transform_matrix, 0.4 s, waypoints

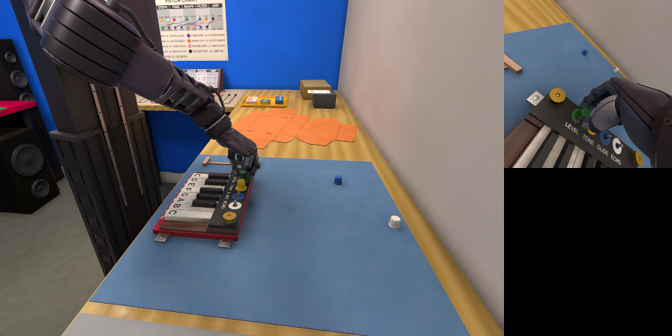R 403 -43 63, -2 1 -100, 97 26 -2, 12, tips 12 25 104, 20 49 106, 6 51 105, -8 36 47, -18 35 43. Base. Camera 657 -571 374, -36 81 -46, 92 39 -2
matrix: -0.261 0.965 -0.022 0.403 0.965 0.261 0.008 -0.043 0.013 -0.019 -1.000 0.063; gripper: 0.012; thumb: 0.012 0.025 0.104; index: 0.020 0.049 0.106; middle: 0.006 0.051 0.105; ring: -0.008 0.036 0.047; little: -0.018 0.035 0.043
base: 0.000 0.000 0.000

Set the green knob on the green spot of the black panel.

matrix: -0.261 0.965 -0.023 0.403 0.965 0.261 0.007 -0.043 0.013 -0.020 -1.000 0.061; gripper: 0.010; thumb: 0.012 0.026 0.104; index: 0.019 0.049 0.105; middle: 0.005 0.051 0.105; ring: -0.008 0.035 0.047; little: -0.018 0.034 0.044
